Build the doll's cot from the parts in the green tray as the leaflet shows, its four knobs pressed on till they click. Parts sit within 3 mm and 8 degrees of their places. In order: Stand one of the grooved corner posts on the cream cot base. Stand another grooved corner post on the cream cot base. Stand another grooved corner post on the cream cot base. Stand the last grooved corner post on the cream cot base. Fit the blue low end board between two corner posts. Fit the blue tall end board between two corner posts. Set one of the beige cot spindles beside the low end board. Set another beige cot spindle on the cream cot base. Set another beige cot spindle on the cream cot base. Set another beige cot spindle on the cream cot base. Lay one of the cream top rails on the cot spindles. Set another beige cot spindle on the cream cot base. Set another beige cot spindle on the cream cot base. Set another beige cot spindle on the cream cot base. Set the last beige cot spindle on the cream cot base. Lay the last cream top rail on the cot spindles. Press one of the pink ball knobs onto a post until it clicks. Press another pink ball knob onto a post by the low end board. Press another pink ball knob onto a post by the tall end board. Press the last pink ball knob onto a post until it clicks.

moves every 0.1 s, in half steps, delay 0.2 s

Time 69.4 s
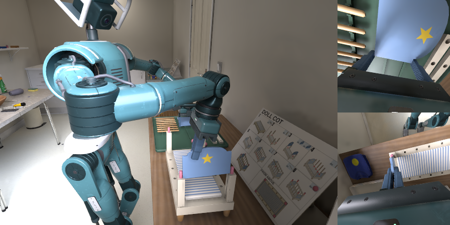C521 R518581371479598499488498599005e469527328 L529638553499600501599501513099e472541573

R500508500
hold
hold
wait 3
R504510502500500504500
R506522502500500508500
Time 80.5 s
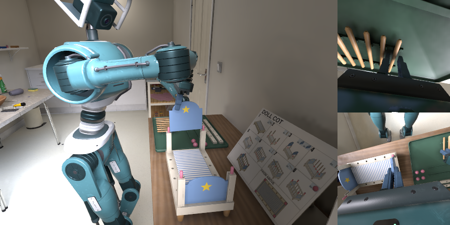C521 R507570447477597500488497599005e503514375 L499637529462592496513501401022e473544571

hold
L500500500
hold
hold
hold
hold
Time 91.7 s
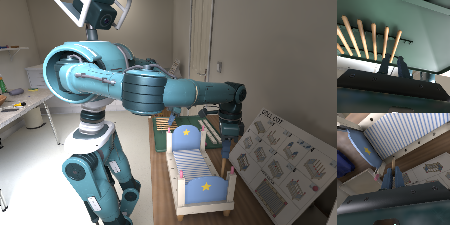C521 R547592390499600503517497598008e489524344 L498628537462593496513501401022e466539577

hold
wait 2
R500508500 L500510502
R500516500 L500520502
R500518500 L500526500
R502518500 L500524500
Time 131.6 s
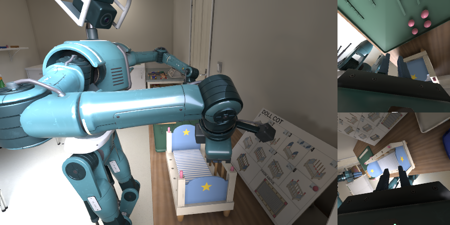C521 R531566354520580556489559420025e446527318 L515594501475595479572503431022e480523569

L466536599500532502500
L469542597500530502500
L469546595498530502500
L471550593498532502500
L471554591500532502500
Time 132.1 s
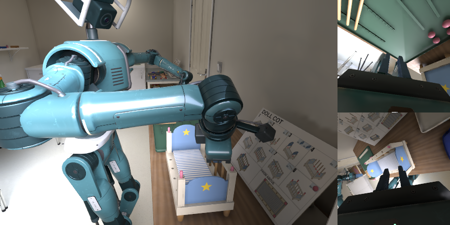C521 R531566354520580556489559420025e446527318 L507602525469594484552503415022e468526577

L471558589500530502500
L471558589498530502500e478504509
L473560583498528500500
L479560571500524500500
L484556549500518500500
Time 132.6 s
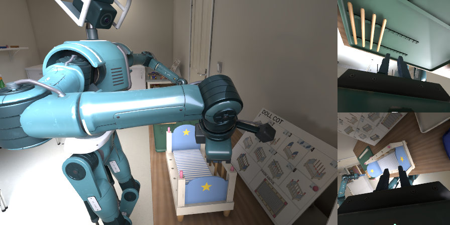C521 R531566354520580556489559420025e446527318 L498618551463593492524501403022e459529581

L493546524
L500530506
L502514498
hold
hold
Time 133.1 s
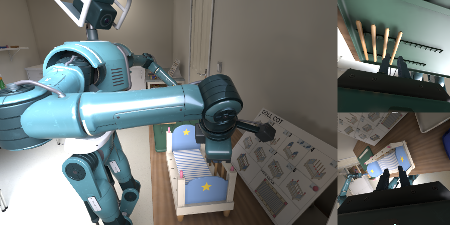C521 R531566354520580556489559420025e446527318 L495630560462592495514500401022e461532580

hold
hold
L500510500
L500520502
L498526502
L500524500
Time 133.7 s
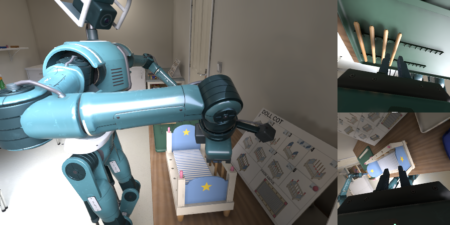C521 R531566354520580556489559420025e446527318 L495631560463593495514501401022e461532580

L500520498
L500516500
L500510500
hold
hold
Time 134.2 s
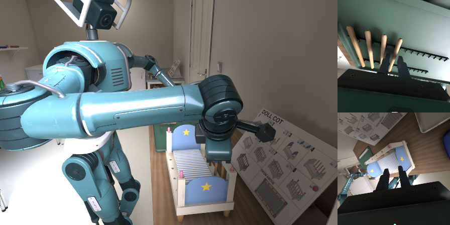C521 R531566354520580556489559420025e446527318 L495637560462593495514501401022e464534579

L500500500500500500478
hold
hold
hold
R500500502 L500496500
R497500520 L500480500
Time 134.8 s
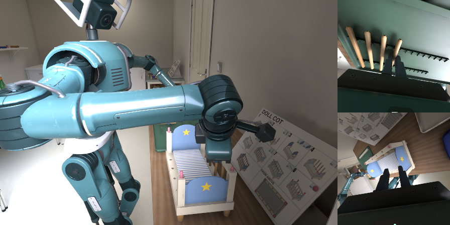C521 R531566354520580556489559420025e446527318 L495637560463593495514501401009e464534579

R492498544502502500500 L500458496
R485494572504504498500 L507440474496494504500
R481492593504506498500 L512432448492486510500
R480494605504506498500 L519440423485478515500e524490491
R482494609504506498500 L525450403481474519500e539496483
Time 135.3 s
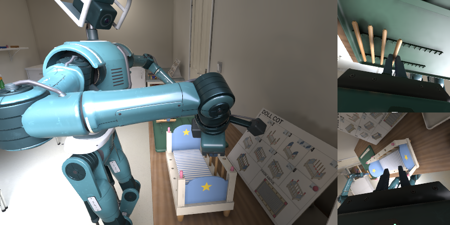C521 R528565365521579557488560421025e444527318 L496627557461592492517499401008e461531580

R480494611506506498500 L528454395481472519500e549496478
R480492611506506496500 L528452391481472519500e545498478
R480492611506506496500e532500507 L530452391479470517500
R480492611504508498500 L530452393479470517500
R480492611504508498500 L530454395479470519500
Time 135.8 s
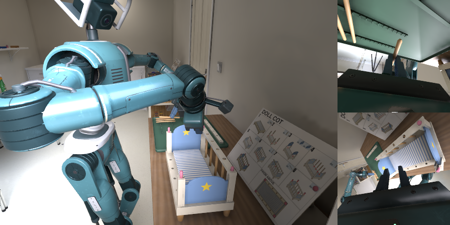C521 R523564395526577559485564424025e450528319 L503613530452582468541489409008e472530575

R480494611506506498500 L530454393479470519500
R480492611506506498500 L532452393479470517500
R480492609506506498500 L532450393481472517500
R480492605504506498500e582502551 L532452395479472519500
R483494595504506498500e576502553 L532452395479470519500
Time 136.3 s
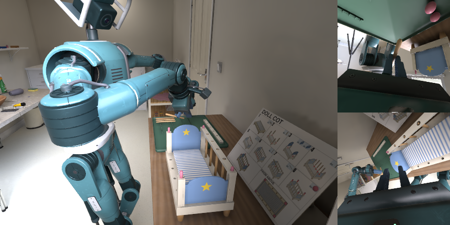C521 R518562424530574561481567428025e468529327 L511601502452565442566483427008e481533568

R485494572504506498500e556500544 L534452395481470517500
R490496546 L534452397481470517500
R495498522 L532454401481472515500e523510475
L529458411481474515500e521508477
L522466431486480511500
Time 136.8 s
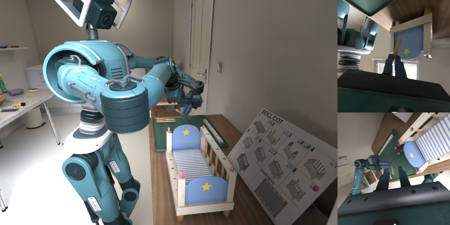C521 R514561443532572561479569430025e481529337 L519589477459548422584485447008e487535563

L516478455492486508500
L509490480
L502498494
L500500500
hold
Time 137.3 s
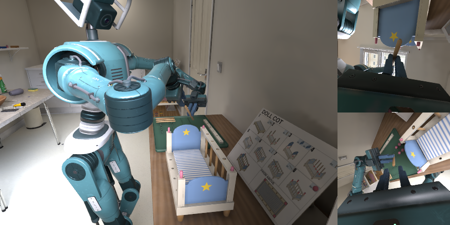C521 R514561444532572561479569430025e482530338 L524582461468536412592489462008e491537558

hold
R506514512
R513528522
R517536529500502498500
R517536529
R513532524
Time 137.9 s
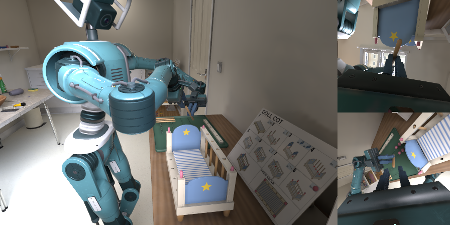C521 R516564447532572561479569430025e485533341 L524582461468536412592489462008e491537558

R511524520500500500500
R508514510
R502504504
hold
R500498500500500500475
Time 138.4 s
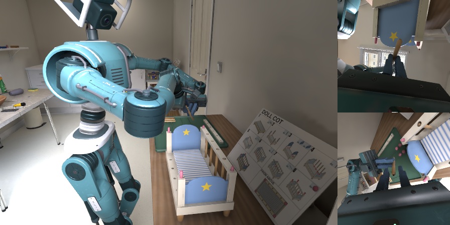C521 R519571452533572561479569431025e488536345 L524582461468536412592489462008e491537558

hold
hold
hold
hold
hold
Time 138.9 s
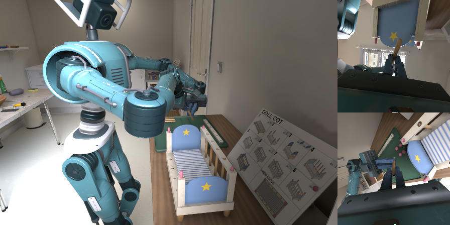C521 R519571452533572561479569431009e488536345 L524582461468536412592489462008e491537558

L500500500500498500518
hold
hold
hold
R500498500 L502500502
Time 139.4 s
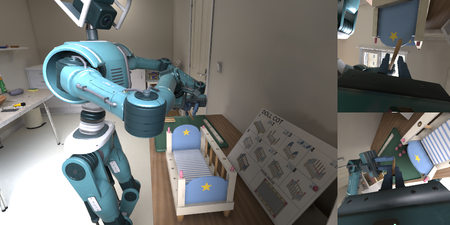C521 R519570452533572561479569431008e488536345 L524582461469536412592489463026e491537558

R500482498e502482500 L507492518
R498464494498500502500 L511486538500502498500
R495448470492502506500 L508492562504506494500
R490444442486504511500 L497504580510510490496
R485454415479506515500 L483522587517516485500
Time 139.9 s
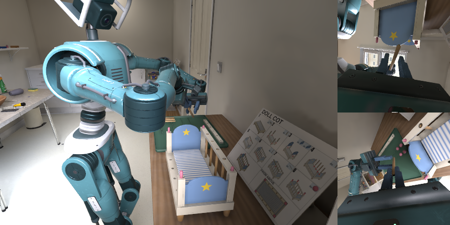C521 R518564449532574559477567429008e488531344 L526580468468538413591488461026e489535561

R481476401473508519500 L471538587521520479500
R482506393471510521500 L467544587521522477500e473480527
R484530393471510521500 L467544587523524477500
R484548395471508521500 L469544587523524477500
R484556399473508519500 L469544587523522477500
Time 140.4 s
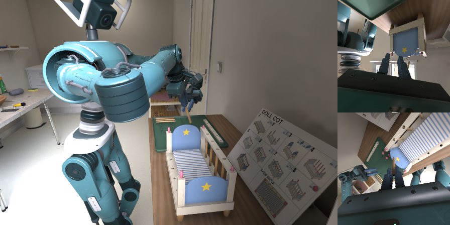C521 R514561424523589539463545419008e477523333 L519589492463558427580480443022e480531569

R483562403473508519500e461504471 L469544589523522475500
R483562405473508517500 L469544589523522475500
R483562405475508517500 L469544589523522477500
R483564409475508517500 L469542589523522477500
R487564417477506517500 L471542589523522477500
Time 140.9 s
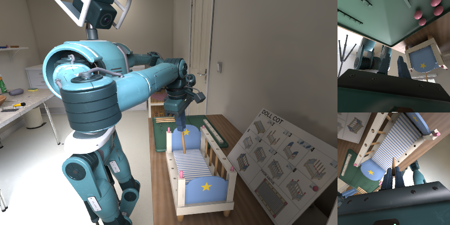C521 R509576399509598516452518414008e467525326 L511601515466579449562478424022e469529577

R488560434482506513500 L473542589523522477500
R493550460488504508500 L471542589523522477500
R497538484 L471540589523522477500
R498520498 L473540589523522477500
R500506502 L473540589523522477500
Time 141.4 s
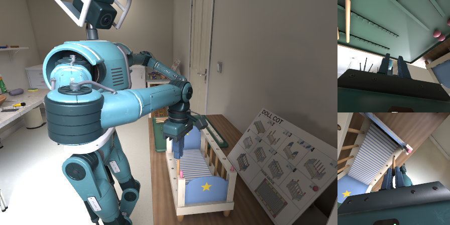C521 R507591385499600502447501415008e463529324 L503612539477593473540483410022e455528583

L473540587523522477500
L473540587523522477500
L475544581521520479500
L480548569519518481500
L489546542512510488500
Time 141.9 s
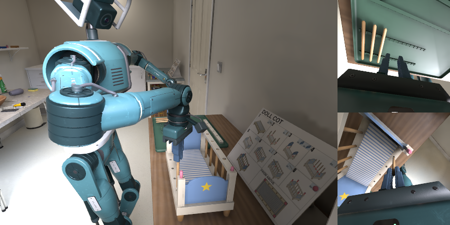C521 R507592385499600502447502415008e463529324 L496623562494600495519496402022e440527586

L495538516
L500522502
L500508500500500500500
R500500500
hold
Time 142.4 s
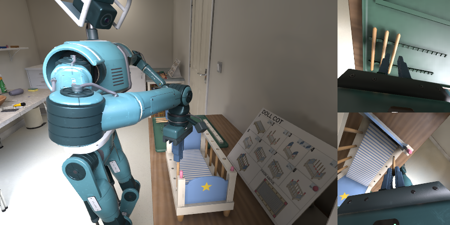C521 R507592385499600502447502415008e463529324 L494631568499600501514501401022e440528586

hold
R500508500 L500510500
R498516502 L500522500
R498518502 L500526500
R500518500 L500524500
R500520500 L498522500
R500524500 L500518500500500498500
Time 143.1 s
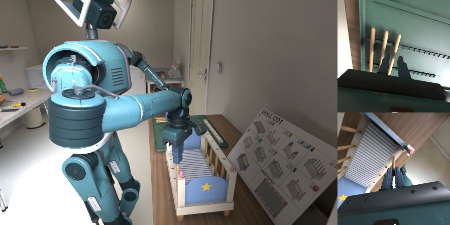C521 R506595385499600502447502415008e463530325 L494635568499600501514501401022e443529585

R500528500 L500510500
R500526500
R500516500
hold
L500500500500500500478
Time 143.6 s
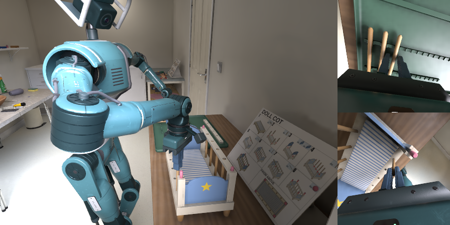C521 R507601385499600502447502415008e463533325 L494638568500600501514501401022e445530585

hold
hold
hold
hold
hold
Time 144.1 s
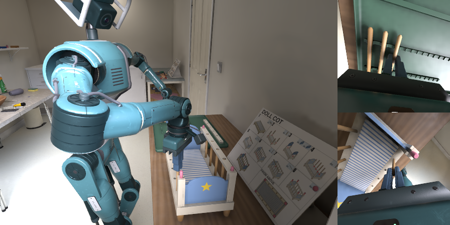C521 R507601385499600502447502415008e463533325 L494638568500600501514501401009e445530585

R500502500500500500518
hold
hold
hold
hold
hold
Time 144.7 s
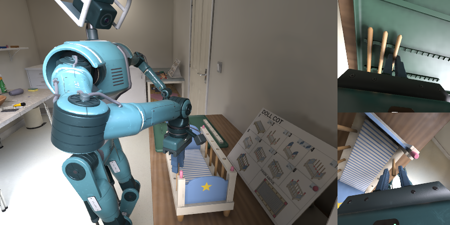C521 R507601385499600502447501415026e463533325 L494638568500600501514501401008e445530585

R500490500 L502490500
R500472500 L500472500
R500452502 L502450492500500502500
R500436508502500498500 L509434476498496508500
R501434530504500494500 L520432453496492514500
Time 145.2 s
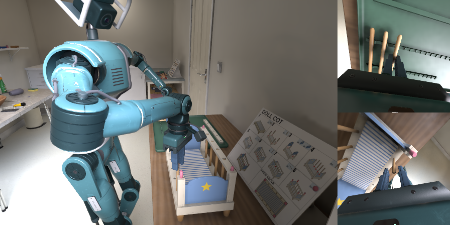C521 R506596385499600502447502415026e463531325 L494632567499600501514501401008e441528585

R504448566508498486500 L528440431495488518500
R505462594515498481500 L533446417495486522500
R504466604517498479500e547496528 L535446413493486524500
R504466602517498479500e553494536 L533446413491486524500
R504466602517498479500e555498540 L533446413491486524500
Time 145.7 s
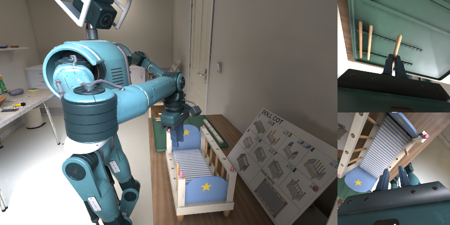C521 R507582403512599511449516415026e470529329 L501616549483599495525500403008e451529584

R504464604517498477500e558500548 L535446413493486522500
R502464604517498477500e560500554 L535446413493486522500
R502464602517496479500e560496562 L533446413493484524500
R502464602517496479500 L535444413493484524500e578494455
R504464602517498479500 L535444411491486524500e572490453
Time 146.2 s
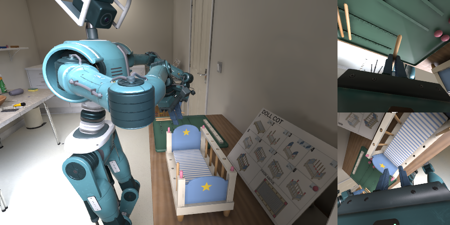C521 R508573430531592525456537418026e486528342 L511601526465592486538500407008e472529575

R504464604517498477500 L535444411491486522500
R502464604515498477500 L535446413493486522500
R500462602515498479500 L535446413493486522500
R503462598517498479500e535492585 L535446415493486522500
R503466590515498481500e527490579 L533448419493486520500e550494440
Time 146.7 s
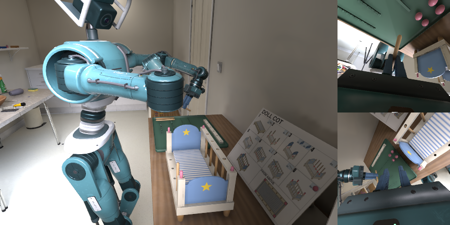C521 R509563457548580538467556424026e501527365 L520587503449582474549503413008e490527561

R501472574513498484500e518494565 L526458435493488516500e540490449
R500480552508498488500e510496548 L518470455496492512500e523494465
R499490530504498492500e505496528 L509486474498496508500
R502496512502500496500 L504494488
hold
